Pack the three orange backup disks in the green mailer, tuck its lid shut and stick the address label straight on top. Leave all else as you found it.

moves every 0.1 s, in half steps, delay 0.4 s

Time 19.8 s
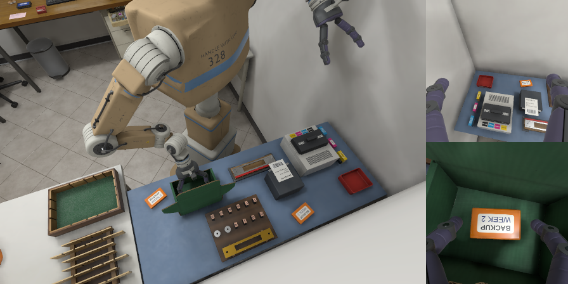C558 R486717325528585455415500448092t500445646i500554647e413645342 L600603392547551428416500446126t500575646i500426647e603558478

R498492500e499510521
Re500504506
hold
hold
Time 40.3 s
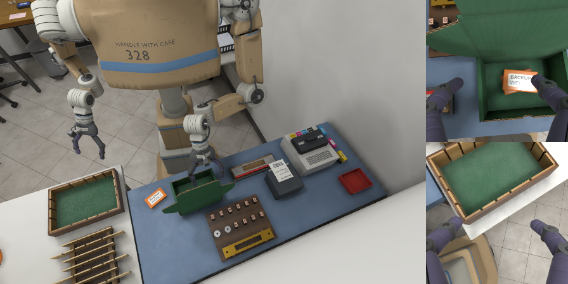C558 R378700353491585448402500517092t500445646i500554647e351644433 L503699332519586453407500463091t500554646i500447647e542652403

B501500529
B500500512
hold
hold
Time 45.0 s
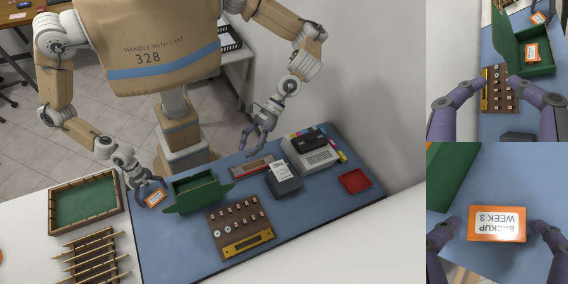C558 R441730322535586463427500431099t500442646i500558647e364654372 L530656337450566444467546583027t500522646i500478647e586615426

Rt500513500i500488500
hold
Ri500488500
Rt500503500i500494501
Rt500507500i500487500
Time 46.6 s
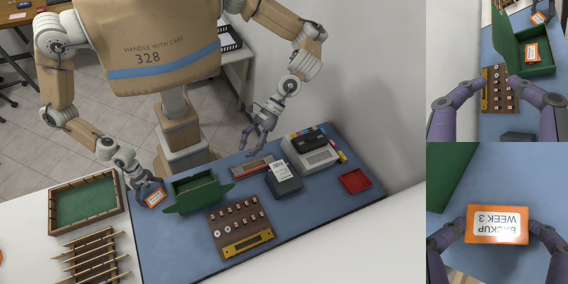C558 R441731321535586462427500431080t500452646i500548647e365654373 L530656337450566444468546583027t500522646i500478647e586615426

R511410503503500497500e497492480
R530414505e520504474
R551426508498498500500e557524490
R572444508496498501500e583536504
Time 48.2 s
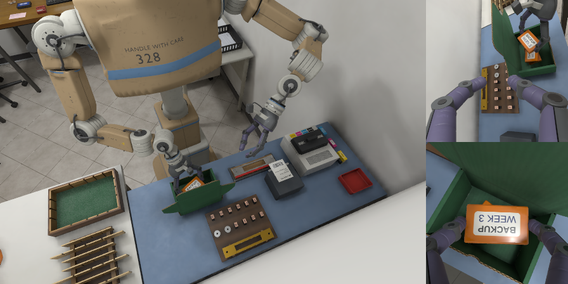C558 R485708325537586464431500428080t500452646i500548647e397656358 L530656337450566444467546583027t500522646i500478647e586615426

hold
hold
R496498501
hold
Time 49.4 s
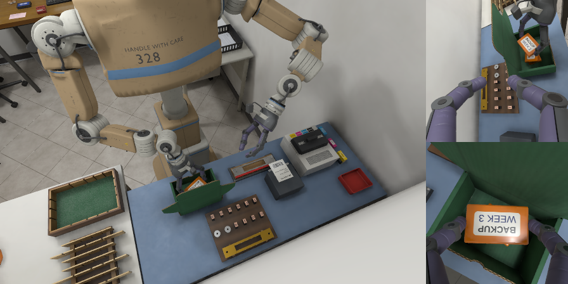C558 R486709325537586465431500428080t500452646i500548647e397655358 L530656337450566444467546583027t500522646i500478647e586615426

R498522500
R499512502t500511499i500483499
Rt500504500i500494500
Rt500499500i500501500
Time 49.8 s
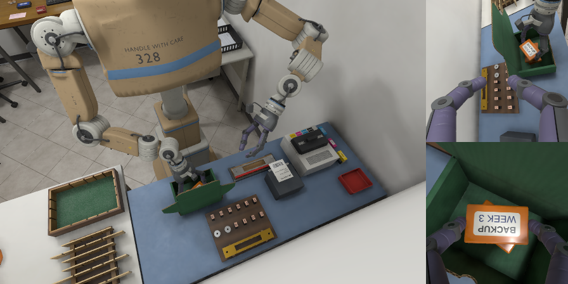C558 R486721324537586464431500428080t500452646i500548647e399655356 L530656337450566444467546583027t500522646i500478647e586615426

R496498501t500497500i500503500
Rt500495500i500505500
Rt500493500i500506500
Rt500495500
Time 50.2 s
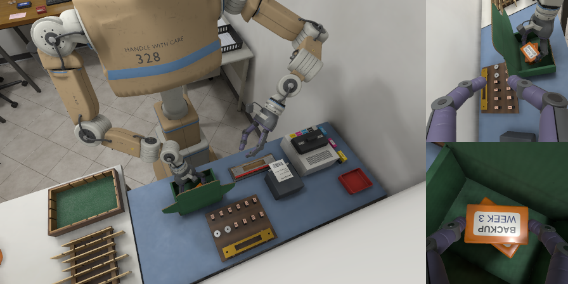C558 R486724324537586465431500428083t500450646i500549647e400655357 L530656337450566444467546583027t500522646i500478647e586615426

Rt500498500i500502500
hold
hold
hold
hold
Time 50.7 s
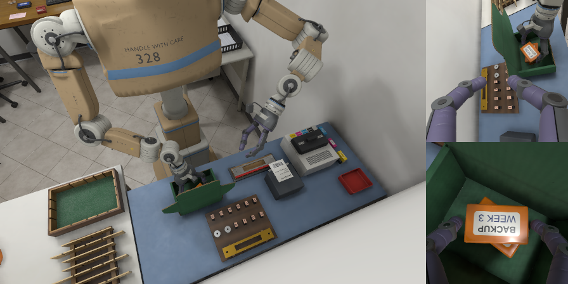C558 R486724324537586465431500428094t500444646i500555647e400655357 L530656337450566444467546583027t500522646i500478647e586615426

R497484503 L486500493
R497468503 L473502484
R493450506500496498500 L455506470
R486440512497490495500t500508500i500494500e469498493 L440508459
R472444521493480489500t500514500i500488500e442496490 L430510454
R460458531492468484500t500512500e419490490 L426512453
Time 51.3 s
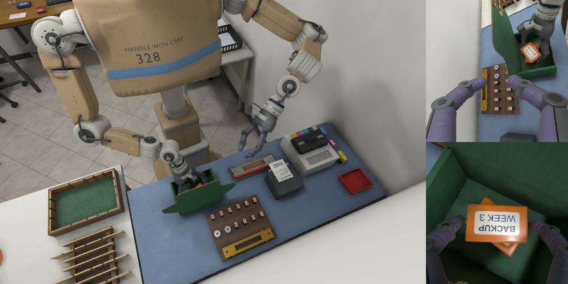C558 R486721324537586465431500428094t500444646i500555647e399655357 L528656336450566444468546583027t500522646i500478647e585615424

R453474535491456480500i500488500 L426512453
R453488535490448478500t500503500i500488500 L429510454
R454502530490448478500t500502500i500488500 L433510455e448502443
R457512525493450479500t500505500i500488500 L437510456e450498449
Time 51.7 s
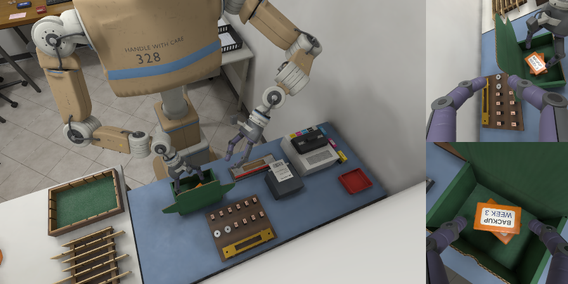C558 R481710328548581467442501418074t500456646i500546647e386654355 L514659326450566444468546583027t500522646i500478647e577619411

R466514519494462485500t500511500i500488500 L453508469
R475512515496474491500t500512500i500488500 L468504481
R488506509499486496500t500512500i500495500 L486500493
R497502505t500511500i500495500
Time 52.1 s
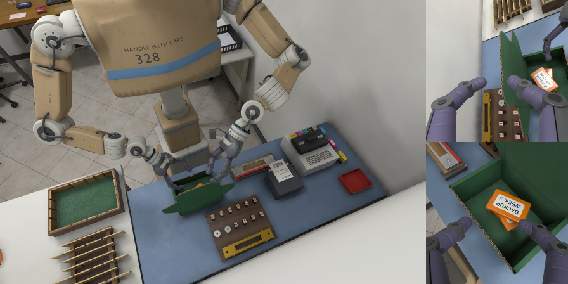C558 R472710335569570484476501403057t500459646i500533647e368648354 L499662315450566444468546583027t500522646i500478647e566620399

Rt500504499i500494498
Rt500505500i500497500
Rt500505498i500493498
Rt500503500i500501501
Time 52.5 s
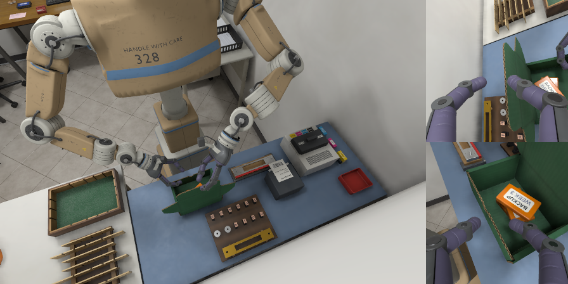C558 R469712337574567492489500401034t500474646i500524647e365645353 L495663312450566444468546583027t500522646i500478647e562620397

R502496501 L501496506
R503496503t500499501
hold
hold
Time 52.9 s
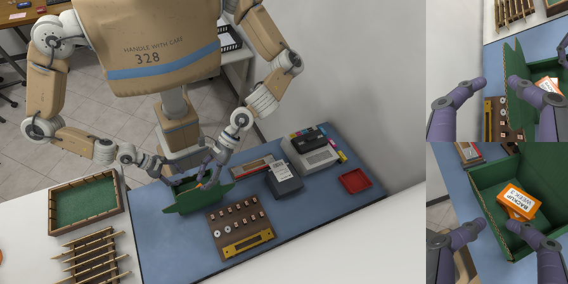C558 R469712337574567492488500401022t500480645i500518646e365645353 L495663312450566444468546583027t500522646i500478647e562620397

hold
R500502502 L501504504
R502508501i500499500 L501512504t500499500i500501500
R502516501t500505499i500493498 L503520503t500495499i500507498
R500520502t500503500i500497500 L501526504t500496500i500504500
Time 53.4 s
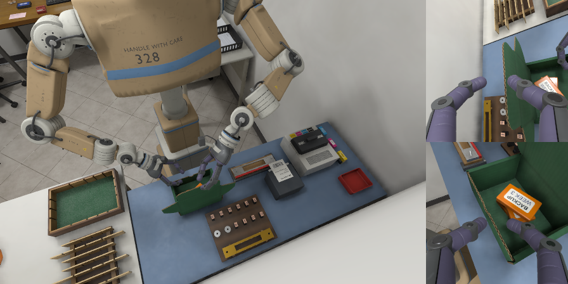C558 R469711337574567492488500401026t500478646i500521647e365645353 L495663313450566444468546583027t500522646i500478647e562620397

R499522502t500506498i500492497 L500528502t500493498i500509497
R499522502t500500501i500500501 L501528504t500501500i500499500
R500516502i500502501 L501522504t500501501i500499501
R501510504t500498501 L501516504t500502501
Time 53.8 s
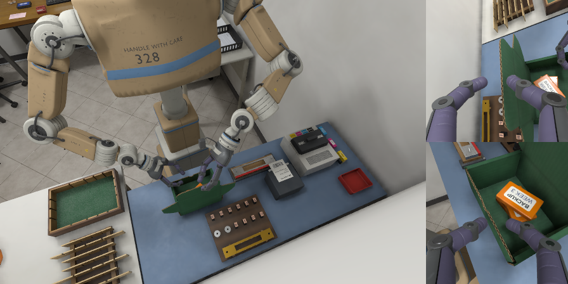C558 R470715337574567492488501401019t500481646i500517646e366647354 L495668313450566444468546583020t500519646i500482646e561623398

hold
R500500502i500501500
hold
Rt500505500i500495500 Lt500495500i500505500
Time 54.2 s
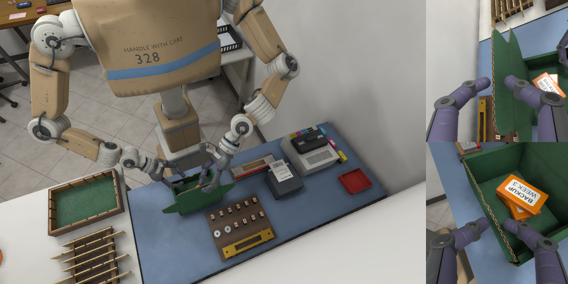C558 R470719337574567492489501401019t500482646i500517647e368648355 L495673313450566444468546583020t500519646i500482646e560625399

hold
Rt500505500i500495500 Lt500495500i500505500
Rt500505500i500494500 Lt500495500i500506500
Rt500505500i500495500 Lt500495500i500505500
Rt500505500i500495500 Lt500495500i500506500
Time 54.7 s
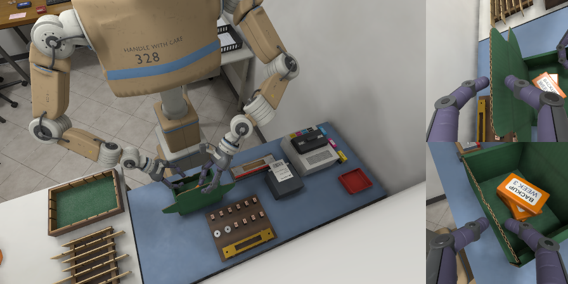C558 R470720337574567492488501401016t500484646i500516647e368648355 L495674313450566444468546583016t500516646i500484647e560626399

Rt500500499i500494500 Lt500495500i500506500
Rt500501499i500497499 Lt500499500i500503499
Rt500508496i500490495 Lt500493496i500511494
Rt500515494i500483491 L499498502t500487493i500520489
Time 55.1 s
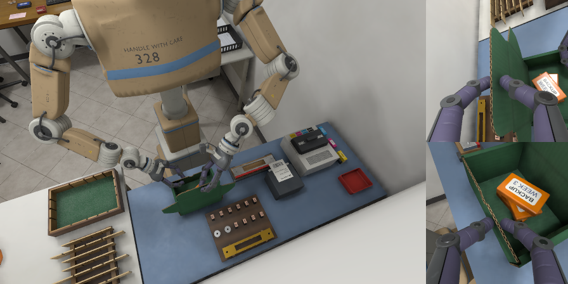C558 R470720337574567492488501401005t500489646i500510647e368648355 L495674313450566444468546583004t500510646i500490647e560626399

Rt500511496i500487494 Lt500483490i500525485
Rt500508497i500490495 Lt500484492i500524487
Ri500488494 Li500524487
Rt500507497i500489494
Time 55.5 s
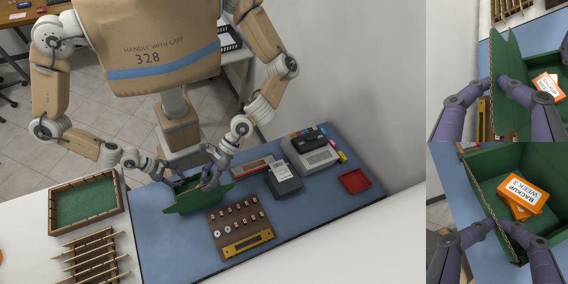C558 R470720337574567492488501401000t500491645i500508646e368648355 L495674313450566444468546583000t500508646i500492646e560626399

hold
Ri500489495 L500496502500500500500
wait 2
L500498508491500498500
L499498511482500492500
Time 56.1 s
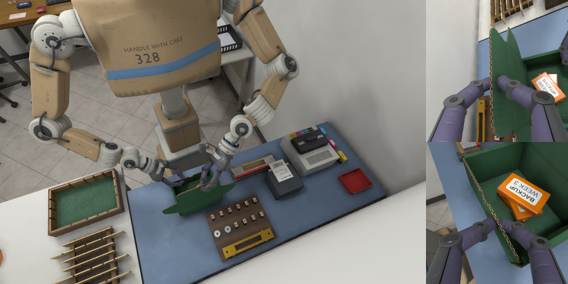C558 R470720337574567492489500401000t500492646i500508646e368648355 L495674313450566444468546583000t500508645i500493646e560625399

L498500515470500487500
L494502518461500485500
L495504520457500484500e510540549
L495506520456500482500
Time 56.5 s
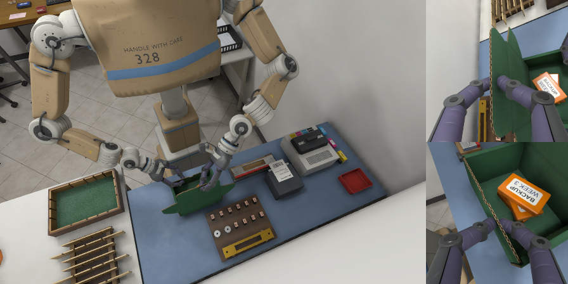C558 R470720337574567492489501401000t500492646i500508646e368648355 L495674313452564440469551580000t500508645i500493646e561627401

L496506517456498482500
L496508517457498484500
L496512517456500482500
L496514517458500482500i500526485
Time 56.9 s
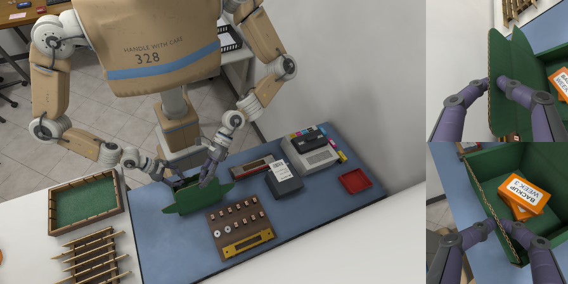C558 R470720337574567492489500401000t500492645i500508646e368648355 L494674316458549424476576561000t500507645i500492647e563636411

L496520516456498482500
L497526513458498482500
L500534508467498486500
L502540501479498491500t500488494i500527484
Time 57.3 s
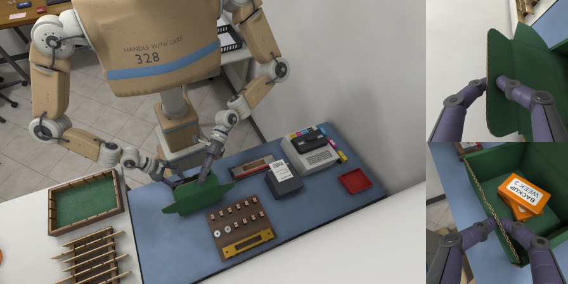C558 R470720337574567492489500401000t500492645i500508646e368648355 L492676319462528412486592535000t500507645i500491647e559644419

L505542497488500493500i500528484
L509542494495500495500e472508488
L508538492e474504486
Rt500506497i500488494 L508530492t500487493i500525486e477504489
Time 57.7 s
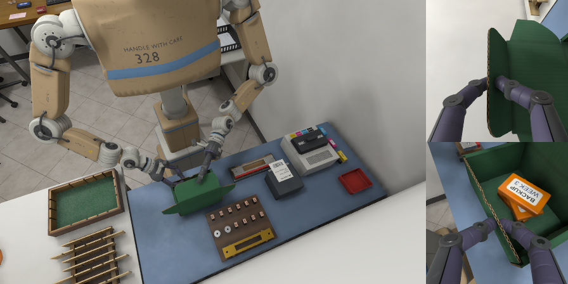C558 R470720337574567492489500401000t500492645i500508646e368648355 L492682320465510407494599512000t500505645i500491647e551651423

L506516499504500501500e490502494
L503500505507500502500e510498499
Rt500507497i500487493 L499478513516498506500
Rt500506498i500488495 L497460519525500510500
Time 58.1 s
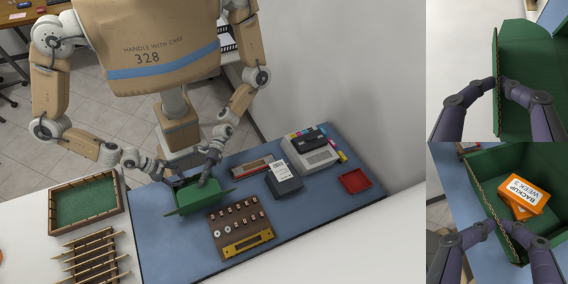C558 R470719337574567492489500401000t500492645i500508646e368648355 L493689318465507407496600509000t500507645i500493646e545652421

L497456519525500510500t500485492i500523487
Rt500505498i500491496 L498464515518500508500t500489494i500518491
Rt500502499i500497498 L498478509509502504500t500496498i500506497
R499498502t500499500i500501500 Lt500501500i500499500
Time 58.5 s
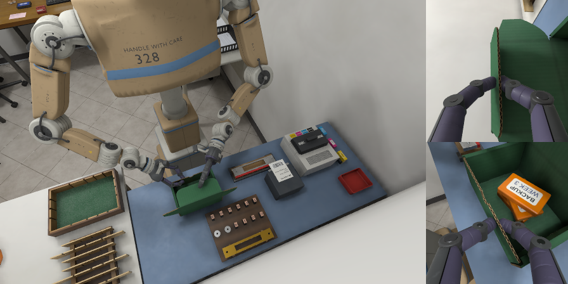C558 R470720337574567492489501401000t500492645i500508646e368648355 L492685320465516408492598520000t500507645i500494645e551650422

Rt500497500i500503500 Lt500503500i500497500
Rt500495500i500505500 L501498504500500500500t500505500i500496499
Rt500488500i500511500 Lt500513500i500489500
Rt500491500 L500496502t500511500i500487500
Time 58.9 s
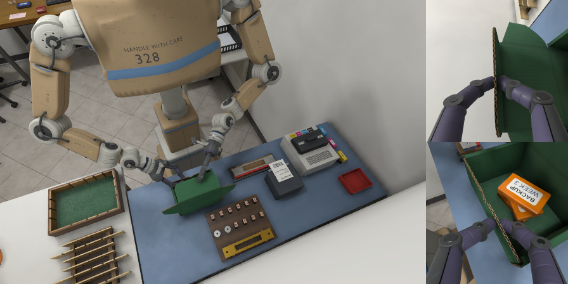C558 R470720337574567492489501401002t500491646i500509647e368648355 L492681322464523410489595528000t500508645i500492646e556648422

Ri500506500 Li500491501
Lt500502500i500497500
hold
Li500501500
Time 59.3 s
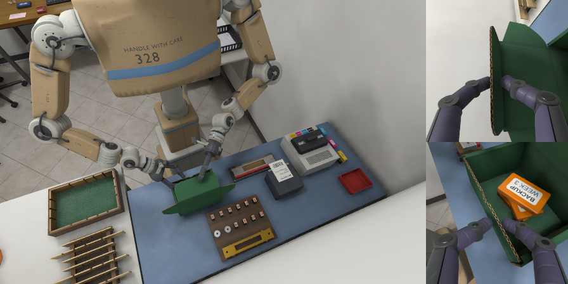C558 R469720337574567492488500401020t500481646i500518647e368648355 L492681322464523410489595529019t500519646i500483646e556648422

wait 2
R500490502 L497494511
R500482502 L493490520500500502500
R498468500 L492484533503498503500
R495458495t500498500i500502500 L496478542508496506500t500502500i500498500
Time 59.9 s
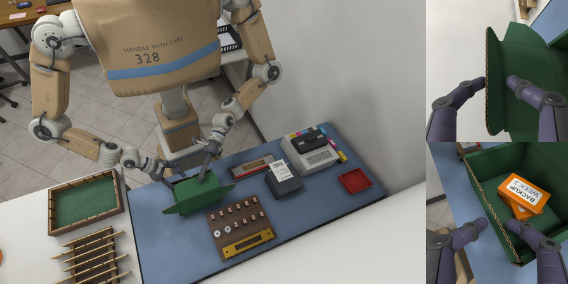C558 R469720337574567492488500401023t500480646i500520647e368648355 L492681322464523410489595529024t500521646i500480646e556648422

R486452479 L514472548520492515500e535486524
R476450463500500498500 L533472549533488525500e552472524
R464448447 L553478538543484532500e560458518
R455448437498502499500 L564484523549482539500e565444504
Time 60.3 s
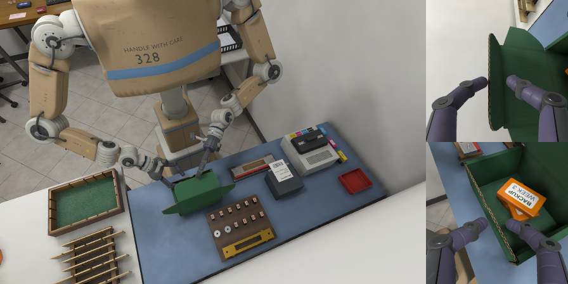C558 R469714336574567492488500401024t500480646i500520647e366646354 L491678328464525410486594531024t500521646i500480646e558648426

R454448431 L569496505552480541500e561436489
R453448429500502500500 L575510493554478540500e549434475
R461450429501502504500 L576524481554478540500
R471450425500502506500 L577534470554480540500
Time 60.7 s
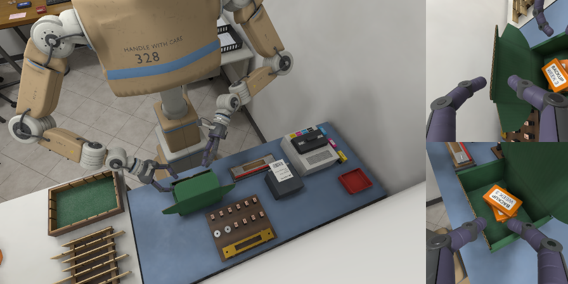C558 R463705327574566491488500401027t500478646i500522647e361641350 L499675335466541415466579551028t500523646i500478646e567643430

R489458424500500508500 L576542466554480540500
R508466432502498510500 L568540466549480537500
R518476450502496508500 L549530475538484528500
R518486466501496504500 L531518486525490518500
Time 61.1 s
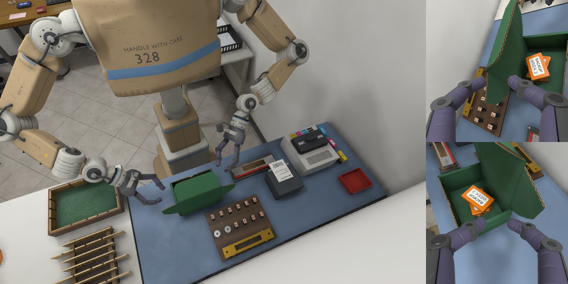C558 R453693309573568489486499401027t500478646i500522647e355629342 L516680332463562431436536568028t500523646i500478646e577629424

R511494487500496502500 L514508497512496507500
R502494500
hold
hold
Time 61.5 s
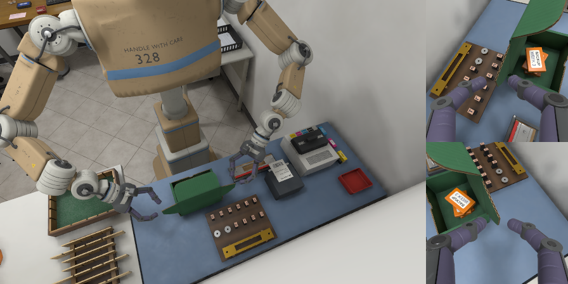C558 R455688297570571492488500401027t500478646i500522647e363626335 L527688326455571446424501565028t500523646i500478646e575626416

R505504503 L498502499
R509512504t500503500i500496500e511502495 L493508496t500496500i500504500
R512518505t500504499i500493498 L488516495t500497499i500505499
R514520507t500503500i500497500 L484520494t500497500i500503500
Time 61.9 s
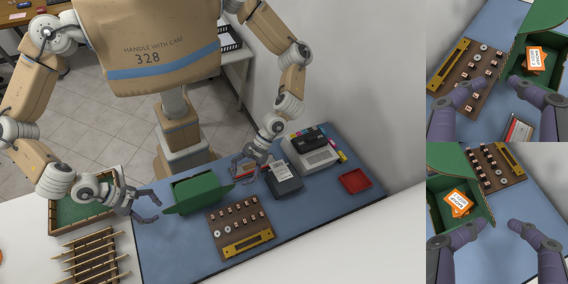C558 R455688297569572492489500401027t500478646i500522647e363626334 L527688326455572447424500565028t500523646i500478646e575625415

R515522509t500505499i500492498 L482522494t500496499i500506498
R515520511500502500500t500499501i500501501 L483522496t500490497i500514495
R513516509t500504499i500493498 L485518498t500499500i500503500
R510512508t500498501i500503501 L490512501t500495499i500508498
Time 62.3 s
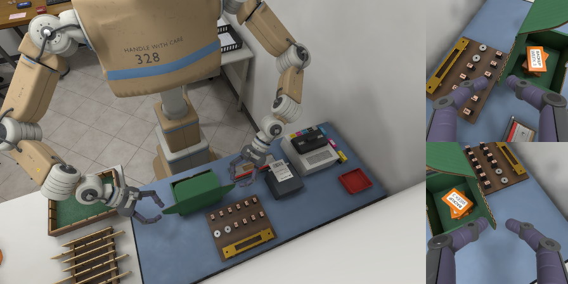C558 R457691297569572493489500401020t500481645i500518646e365627334 L526691324455572447424500565022t500520645i500481646e573627413

L494504501t500505503i500492504
Rt500498501 Lt500504502
hold
Rt500505500i500496500 Lt500496500i500504500
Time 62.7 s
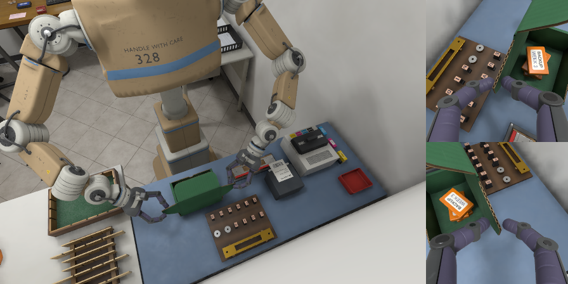C558 R461696298569572492489500401013t500484645i500513645e368630334 L522696323455572447424500565009t500515644i500489644e569630411

Li500505500
Rt500505500 Li500506500
Rt500505500i500495500 Lt500495500i500505500
Rt500505500i500496500 Lt500496500i500505500
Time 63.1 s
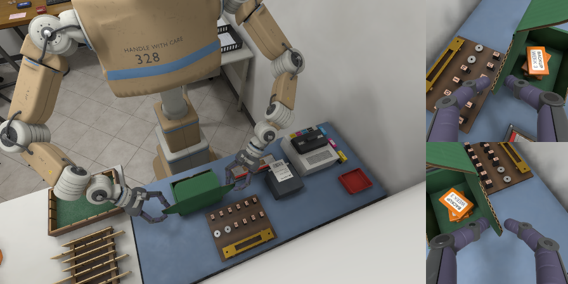C558 R461696298569572492488500401018t500482646i500517646e369630334 L522696323455572447424500565018t500518646i500483647e569630411

Rt500505500i500496500 Lt500496500i500506500
Rt500505500i500495500 Lt500495500i500506500
Rt500500499i500498500 Lt500497498i500506497
Rt500506497i500491496 Lt500491495i500515491
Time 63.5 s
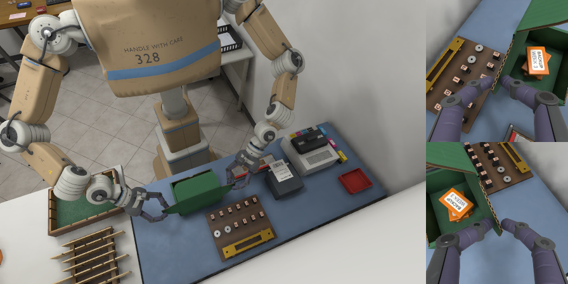C558 R461696298569572492488500401006t500489646i500511646e369630334 L522696323455572447424500565004t500511646i500490647e569630411

R500498502t500512493i500482490 Lt500485491i500524485
Rt500518491i500476486 Lt500484491
Lt500484492
Rt500516492i500478488
hold
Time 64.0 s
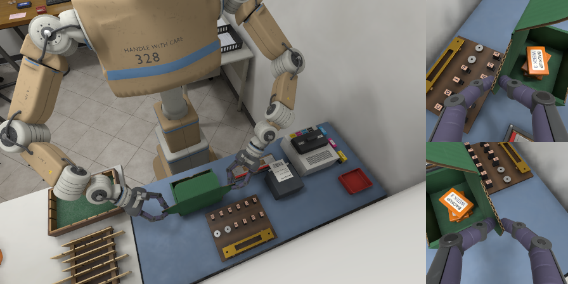C558 R461696298569572492488500401001t500491646i500509646e369630334 L522696323455572447424500565000t500509645i500493646e569630411

hold
R497496505500508500500 L500496506498492500500
R498496509500516498500 L499496511499482502500
R498496515497526497500 L496498516497472503500e505518528
R497498519497534495500 L494498516495466503500
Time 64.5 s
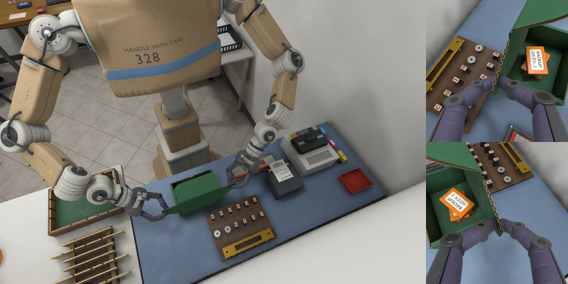C558 R461697298569572492489500401000t500493645i500508645e369630334 L522696323455572447424500565000t500508645i500494646e569630411

R497498521498538492500 L488498518492464502500
R498498523496538493500 L486498518490464502500
R501498527496536491500 L482498519489464505500
R506498532493536487500 L476498520487462505500
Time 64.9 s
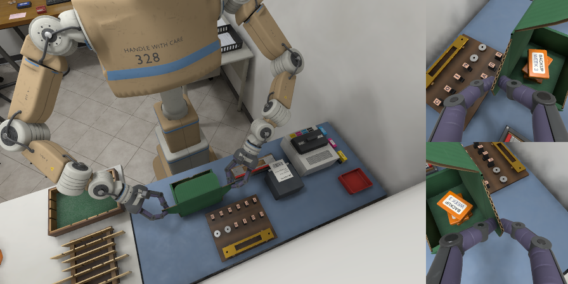C558 R461697300569571482475500403000t500493645i500508646e364634339 L521696324462570440415500553000t500508645i500493646e570634417

R511498536490536486500 L468498519486464503500
R517498541491534488500e519550557 L459498517484468502500e452542514
R525500543491528488500 L452500514484472502500e443540502
R529504542491522488500 L452502512486478502500e439536495
